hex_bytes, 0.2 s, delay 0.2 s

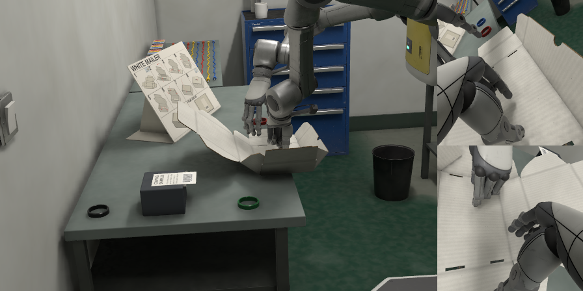R 109 621 1823, 12 99 10, -53 14 -84, 96, tips 10 -5 134, 25 107 135, 7 108 135, -11 108 131. L 153 665 1664, 1 100 -2, 10 -2 -100, 31, tips 13 -18 134, 17 -83 136, 7 -47 81, -10 -44 71. Base. Camera 1580, -2 35 94, 100 6 0

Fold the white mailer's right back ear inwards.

6D777679884E8489B21318008008008008008008008008008008008008017FC858800800800B37800800800800800800800800800800800800800800800
